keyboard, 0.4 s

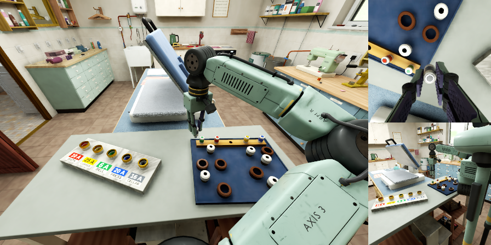R 47 332 405, 1 100 1, -89 1 -46, 20. Base. Camera 504, 0 60 80, 100 0 0

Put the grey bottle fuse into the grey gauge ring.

> a86 s31 x3
